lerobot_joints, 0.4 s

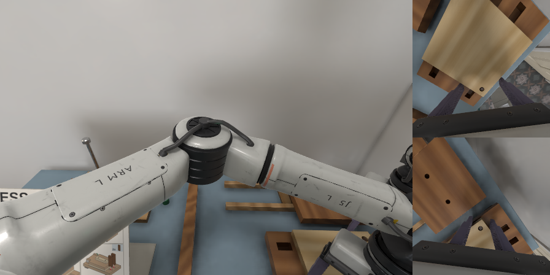R joints 103 26 -124 72 -69 68 58, 563 -197 56, 0 1 -100, -33 -95 -1, 51. L joints 88 -12 -97 73 -83 87 67, 357 -126 59, -12 6 -99, -32 -95 -1, 104. Torso joints 362. Base. Camera 149 41 530, 73 38 -56, 47 -89 0
{"right_j1.pos": 103.0, "right_j2.pos": 25.6, "right_j3.pos": -123.6, "right_j4.pos": 72.1, "right_j5.pos": -68.6, "right_j6.pos": 67.8, "right_j7.pos": 57.8, "right_grip.pos": 39, "left_j1.pos": 87.6, "left_j2.pos": -12.4, "left_j3.pos": -97.0, "left_j4.pos": 73.4, "left_j5.pos": -83.4, "left_j6.pos": 86.8, "left_j7.pos": 66.6, "left_grip.pos": 81, "t1.pos": 362.1, "forward.pos": 0.0, "left.pos": 0.0, "turn_left.pos": 0.0}

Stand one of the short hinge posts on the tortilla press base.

{"right_j1.pos": 102.7, "right_j2.pos": 25.4, "right_j3.pos": -123.1, "right_j4.pos": 70.6, "right_j5.pos": -68.0, "right_j6.pos": 68.5, "right_j7.pos": 56.7, "right_grip.pos": 44, "left_j1.pos": 87.9, "left_j2.pos": -11.9, "left_j3.pos": -97.0, "left_j4.pos": 74.8, "left_j5.pos": -83.5, "left_j6.pos": 86.7, "left_j7.pos": 67.6, "left_grip.pos": 86, "t1.pos": 362.3, "forward.pos": -0.1, "left.pos": 0.0, "turn_left.pos": 0.0}
